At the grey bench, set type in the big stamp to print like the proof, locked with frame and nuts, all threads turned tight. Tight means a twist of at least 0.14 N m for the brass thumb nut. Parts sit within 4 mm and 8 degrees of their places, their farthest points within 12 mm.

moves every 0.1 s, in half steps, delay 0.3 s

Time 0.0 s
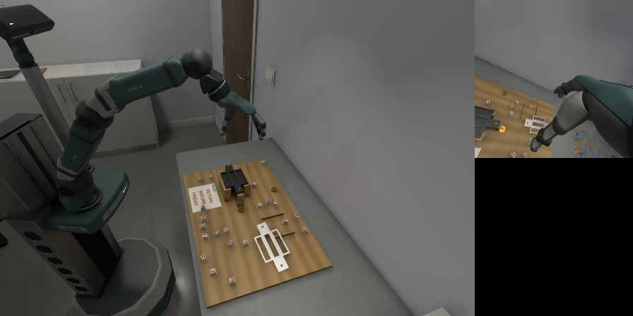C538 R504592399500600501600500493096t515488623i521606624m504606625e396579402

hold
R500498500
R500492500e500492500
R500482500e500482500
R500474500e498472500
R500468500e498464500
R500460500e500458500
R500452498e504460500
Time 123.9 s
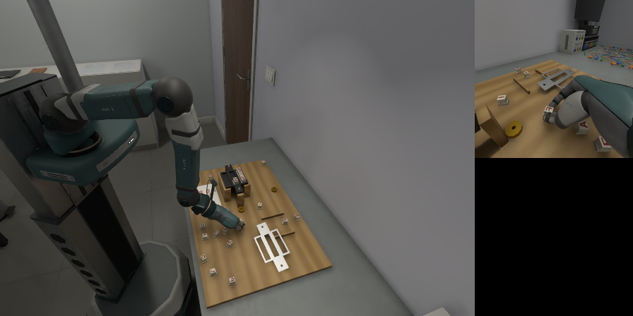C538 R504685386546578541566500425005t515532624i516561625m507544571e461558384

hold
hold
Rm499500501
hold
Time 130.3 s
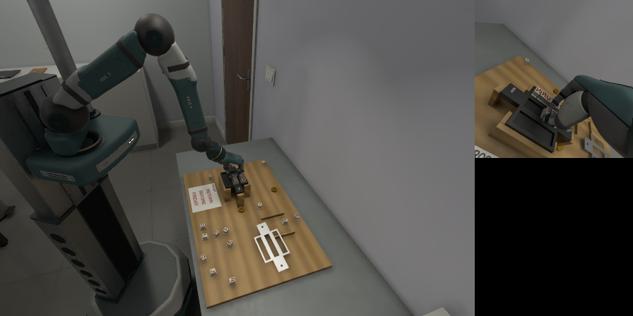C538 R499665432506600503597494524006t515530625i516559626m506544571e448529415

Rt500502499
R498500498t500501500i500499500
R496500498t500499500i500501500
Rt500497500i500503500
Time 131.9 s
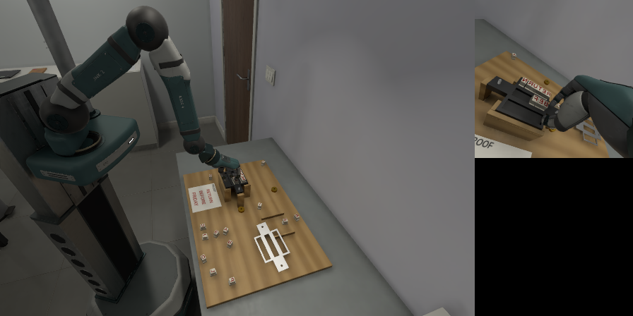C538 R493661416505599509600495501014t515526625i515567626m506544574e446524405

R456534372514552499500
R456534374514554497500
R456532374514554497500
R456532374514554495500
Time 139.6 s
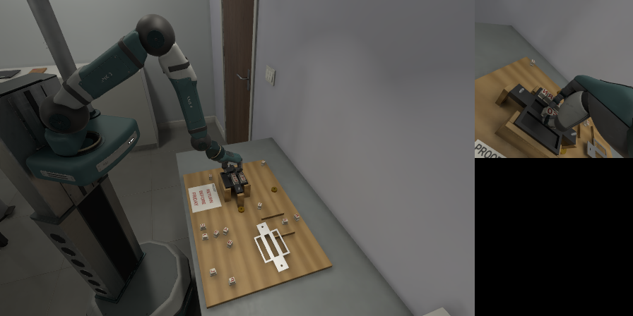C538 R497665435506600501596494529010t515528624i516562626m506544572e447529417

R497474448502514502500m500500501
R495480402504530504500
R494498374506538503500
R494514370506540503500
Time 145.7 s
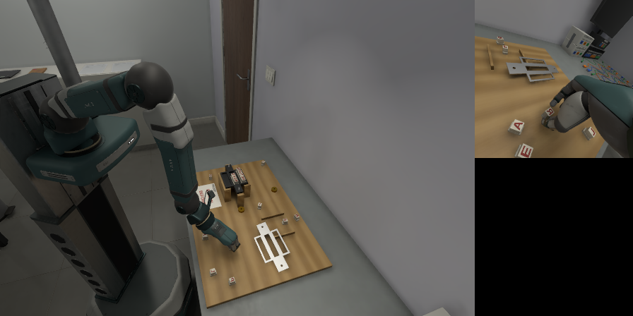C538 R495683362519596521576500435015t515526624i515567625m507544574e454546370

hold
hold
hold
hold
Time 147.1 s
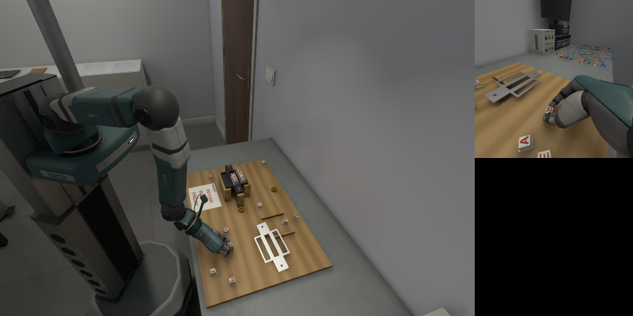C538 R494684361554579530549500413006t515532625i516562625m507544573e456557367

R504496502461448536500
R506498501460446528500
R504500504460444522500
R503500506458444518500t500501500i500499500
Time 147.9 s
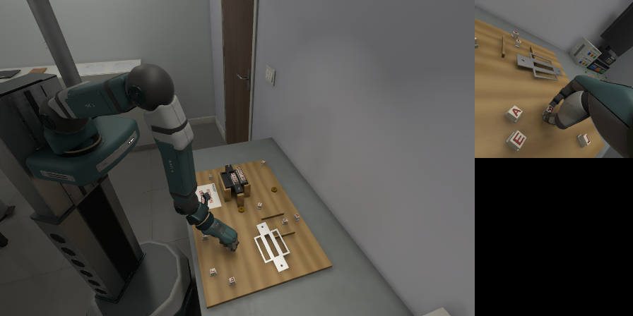C538 R494684361508600503591494460006t515533624i516562626m507544572e454546370

R500498500
Rm500500499
R501494506t500502500
R502468538500492500500m500500499
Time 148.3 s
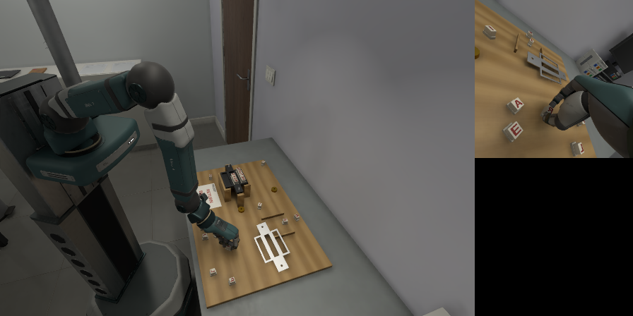C538 R494684361506600496595493470005t515532624i516562625m507543573e454546371

R501442574500484500500
R501438600500478500500
R501446612500474500500
R501454616500472500500
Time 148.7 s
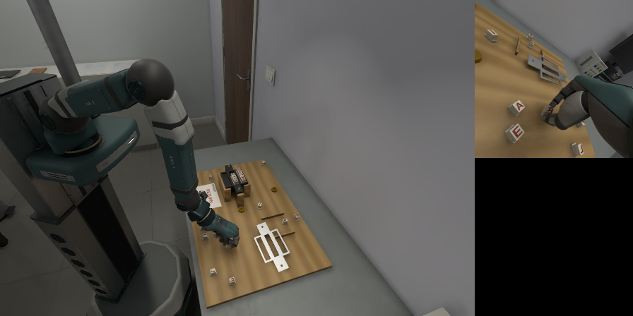C538 R495679366506600496596493474005t515532624i516562625m507543572e453539376

R501458620502472500500
R503458622502472500500
R503458620502472500500
R501458620502472502500
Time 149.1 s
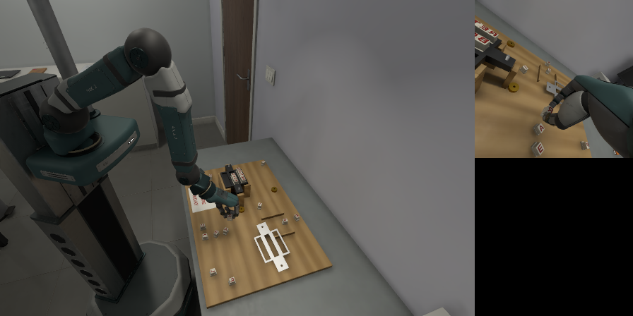C538 R495668389507600497599493493005t515532624i516562625m507543572e450529391

R501460622502472502500
R501472622502474500500
R501488618502474500500
R500500606502478500500
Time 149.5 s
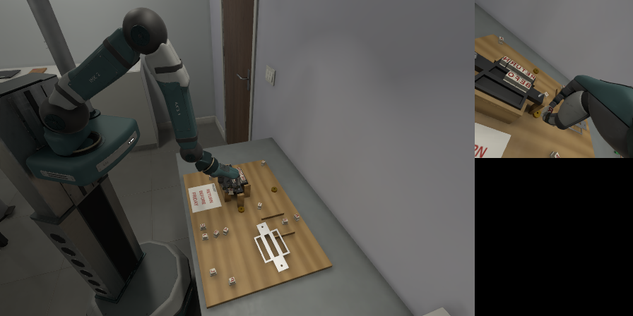C538 R495659413507600499599493513005t515532624i516562625m507543572e444522406

R500506586502482500500
R499518550
R500526520
R501526506
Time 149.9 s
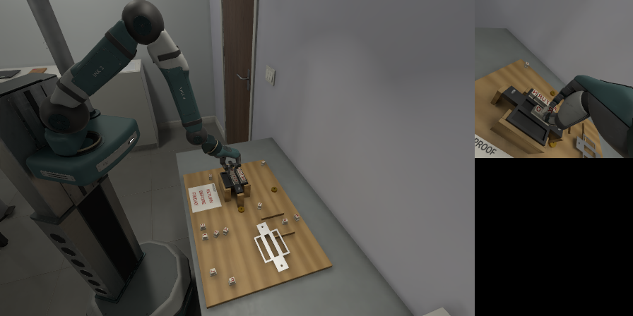C538 R496657436507600501595493530005t515532624i516562625m507543572e442522417

R500518502
R498508500500500500500
hold
hold
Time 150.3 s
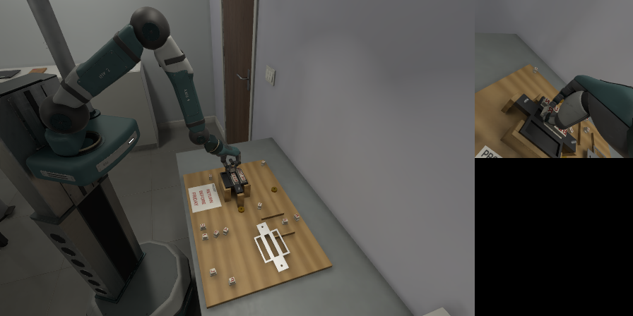C538 R496661440507600502594493532005t515532624i516562625m507543572e444526419

R503504492498502504500
R505508485497504508500
R503514490
R502514496
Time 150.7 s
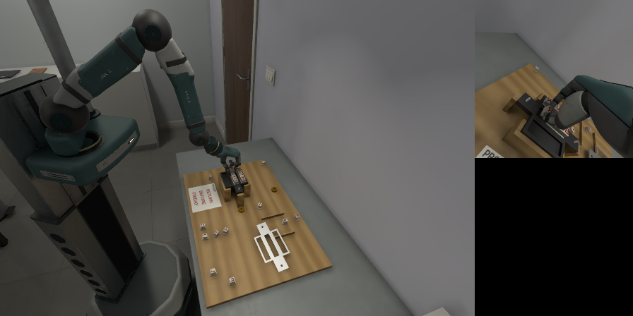C538 R495662440506600502594494532005t515532624i516562625m507543572e445527419

R500510498
hold
hold
R500500500
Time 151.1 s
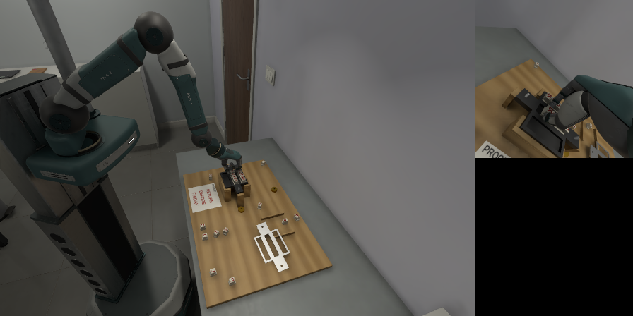C538 R496665438503600500595497531005t515532624i516562625m507543572e446528418

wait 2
R500498500i500499500
Rt500501500
Rt500499500i500501500
Rt500498500i500501500
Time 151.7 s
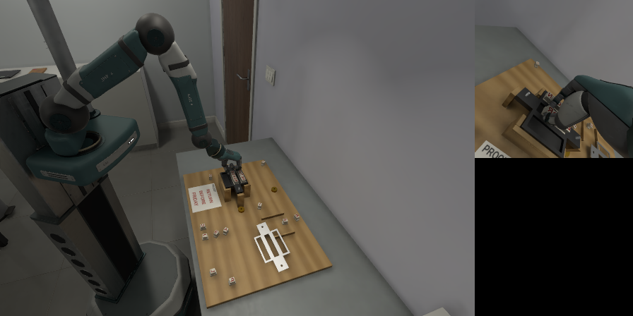C538 R496665438503600500595497531005t515532624i516562625m507543572e446528418

hold
hold
Rm500500501
Rt500498500i500502500
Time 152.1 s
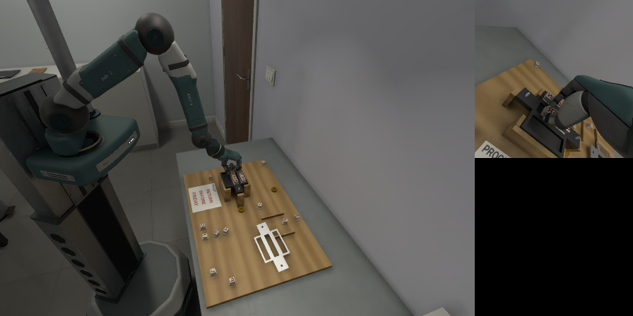C538 R496665438503600500595497531007t515531624i516563625m507543572e446528418

Ri500503500m500500502
R498500498t500498500
hold
Ri499501500
R500500500500500502500
hold
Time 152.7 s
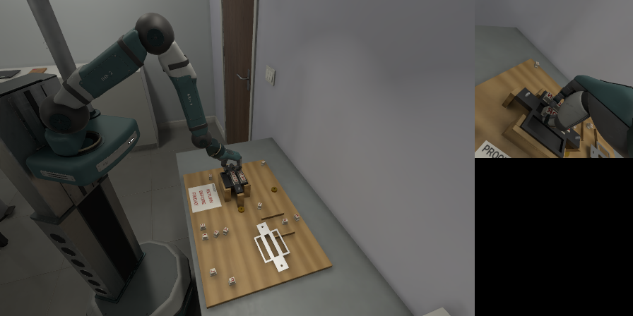C538 R496665438503600500595497531011t515529624i516565625m507543574e446528418

R500500500500500500500
hold
hold
R500484500
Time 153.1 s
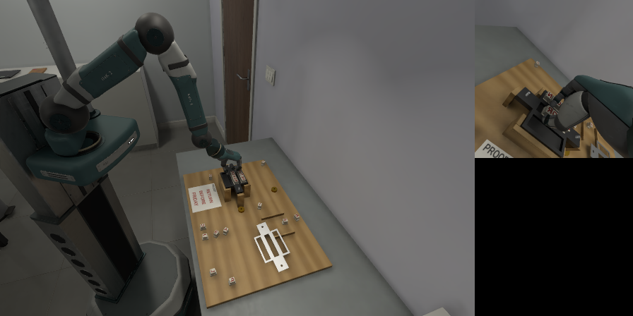C538 R496665438502600500595498531011t515529624i515565625m507543574e446528418

R499472492500502500500t500498500i500502500
R489472451504516502500
R479480408508530503500
R473500386510538503500
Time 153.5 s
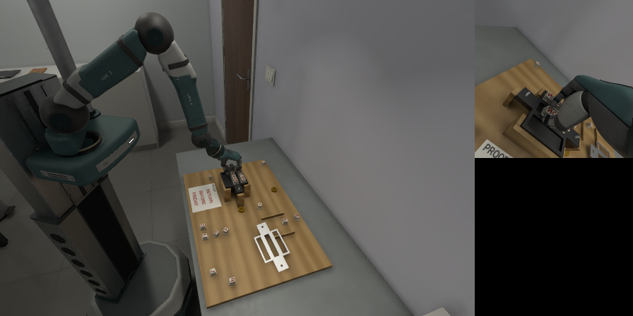C538 R496664438503600500595498531011t515529624i515565625m507543574e446527418

R473520382510540503500
R475534384508540501500
R475542384508540501500
R473544382508542501500
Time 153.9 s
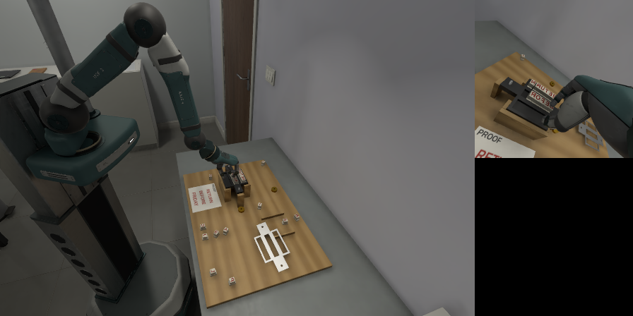C538 R491661420502600506600498509014t515527624i515567625m507543574e445523406

R473542384510544499500
R473540388508542499500
R474540396508540499500
R478534412506534497500
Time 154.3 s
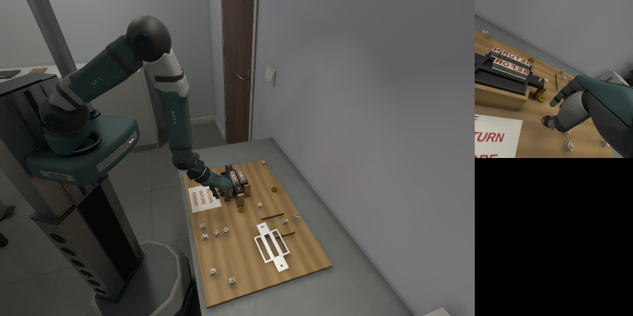C538 R486669397503599512598499479014t515527624i515567625m507543574e451531391

R481528427504526498500
R492522455502516498500
R502518476
hold
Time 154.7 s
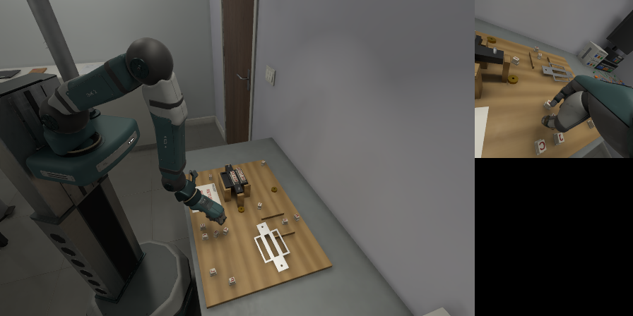C538 R481677378509598517588500453014t515527624i515567625m507543574e453539377

hold
R500500498
hold
hold
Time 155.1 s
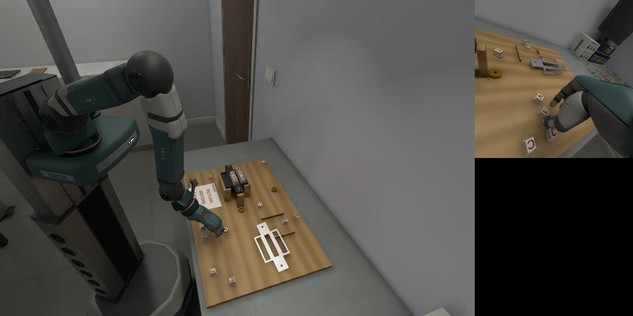C538 R481680373510598517586500449014t515527624i515567625m507543574e453541375

R502506502
R504514502
R506518501
R504516502502500500500t500505500i500494500
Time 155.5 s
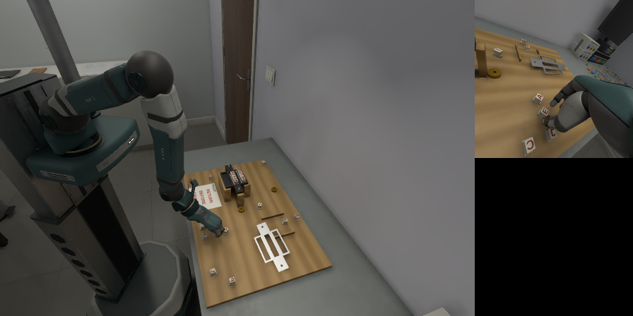C538 R481681373510598517586500449014t515527624i515567625m507543574e454542375

R502508502i501490500
R500504502t500505500i500495500
Rt500504500i500495500
Rt500504500i500497500
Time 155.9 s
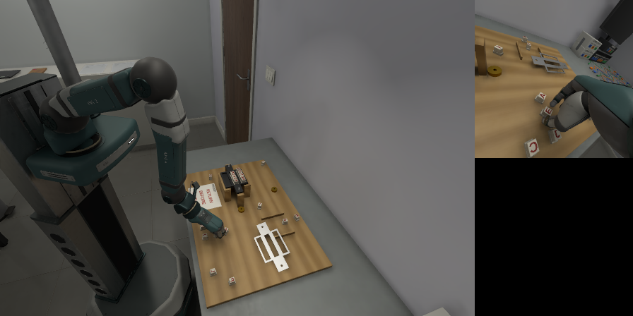C538 R482684374510598517586500449008t515530624i515562626m507543574e455545375

Rt500504500
Rt500501499
Rm500500499
R500498504m500500498
R503488534500492500500
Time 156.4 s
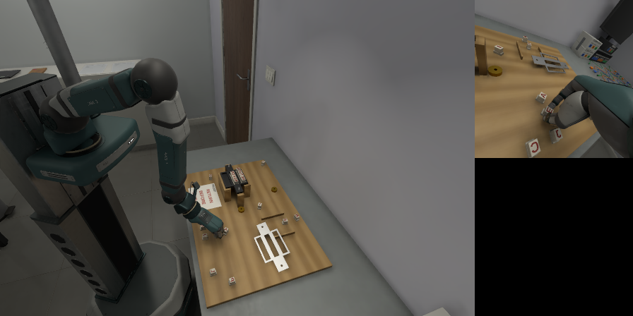C538 R482684374510598517586500449003t515533625i516559626m507543574e455545375

R504482564500482500500
R504490568500482500500
R505502554500486500500
R504512538500490500500
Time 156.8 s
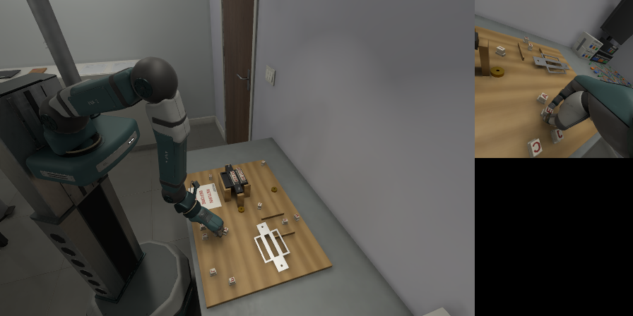C538 R483682378509598518588500452004t515532624i516558626m507543572e455543380

R503514528498488500500
R502510518482470506500
R503504510467450509500
R503502506459440508500
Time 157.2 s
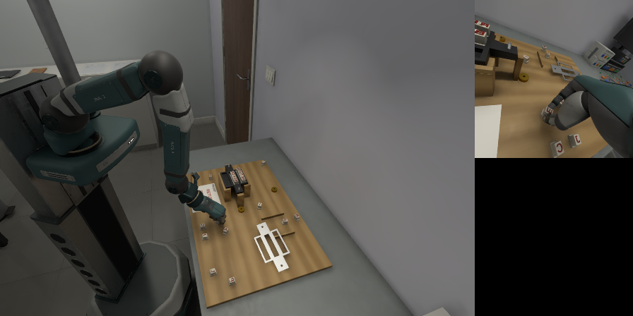C538 R483683388507598518592500462004t515532624i516558626m507543572e457544386

R501502506456438502500
R499502506456438498500
R497504506455438494500
R494504505455440486500
